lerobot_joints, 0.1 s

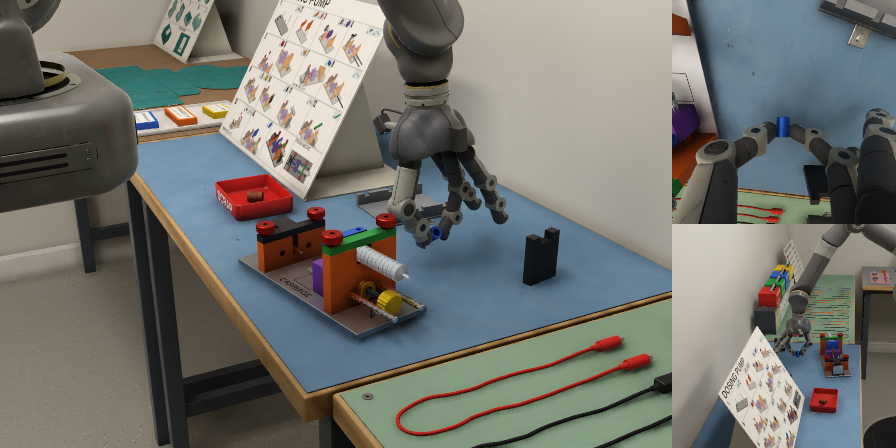R joints -22 51 -13 102 5 31 -13, 605 92 56, 5 -7 -100, 99 14 4, 13, tips 0 -21 176, 30 110 169, 0 16 178, -30 100 174. Torso joints 858. Camera -17 -755 494, 45 81 -38, 87 -49 -2
{"j1.pos": -22.3, "j2.pos": 51.3, "j3.pos": -13.3, "j4.pos": 101.7, "j5.pos": 5.4, "j6.pos": 30.7, "j7.pos": -13.2, "grip.pos": 9, "thumb_x.pos": 0.0, "thumb_y.pos": -20.9, "thumb_z.pos": 175.6, "index_x.pos": 30.3, "index_y.pos": 109.6, "index_z.pos": 169.2, "middle_x.pos": 0.0, "middle_y.pos": 15.7, "middle_z.pos": 177.9, "ring_x.pos": -30.3, "ring_y.pos": 100.2, "ring_z.pos": 174.2, "t1.pos": 858.1}

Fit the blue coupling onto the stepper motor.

{"j1.pos": -12.3, "j2.pos": 45.9, "j3.pos": -3.3, "j4.pos": 110.7, "j5.pos": 10.7, "j6.pos": 25.9, "j7.pos": -19.6, "grip.pos": 0, "thumb_x.pos": 0.0, "thumb_y.pos": -17.4, "thumb_z.pos": 174.7, "index_x.pos": 30.3, "index_y.pos": 111.2, "index_z.pos": 168.4, "middle_x.pos": 0.0, "middle_y.pos": 9.0, "middle_z.pos": 175.7, "ring_x.pos": -30.3, "ring_y.pos": 100.1, "ring_z.pos": 174.3, "t1.pos": 858.1}
